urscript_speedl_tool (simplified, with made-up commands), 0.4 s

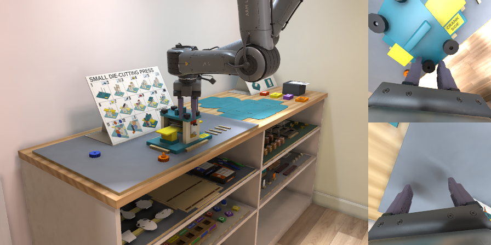R 52 411 1577, 0 100 -4, 3 -4 -100, 79. L 13 329 1159, 0 100 0, 100 0 -10, 35. Base. Camera 1307, 0 30 96, 100 0 0

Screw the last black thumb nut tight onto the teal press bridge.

right: speedl(in_tool([0.000, 0.000, 0.000, 0.00, 0.00, 0.00]), a=5)
right: rq_move(41)
left: speedl(in_tool([0.000, -0.002, 0.000, 0.00, 0.00, -0.97]), a=5)
left: rq_move(160)
set_base([0.000, 0.000, 0.000])
